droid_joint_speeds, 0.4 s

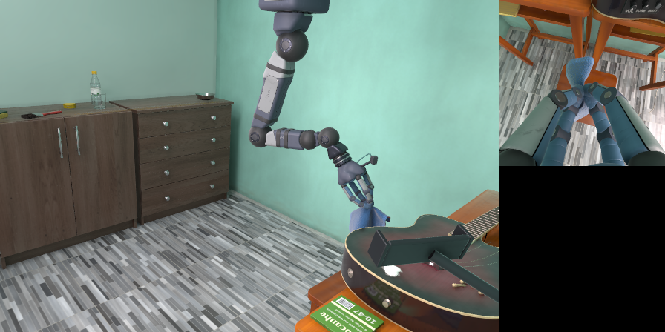R joints -17 -23 128 3 -65 133, 318 88 789, 63 17 -76, -33 -83 -46, 0, tips 0 -5 149, 9 2 149, 3 10 148, -8 0 150. Torso joints 340. Base. Camera 907 -966 1282, -71 63 -32, 65 76 5

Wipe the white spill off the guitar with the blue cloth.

[0.02, 0.00, 0.01, -0.02, -0.01, 0.01, 1.00, 0.000, 0.000, 0.000, 0.000, 0.000, 0.000, 0.000, 0.000, 0.000, 0.000, 0.000, 0.000, 0.092, 0.000, 0.000, 0.000]
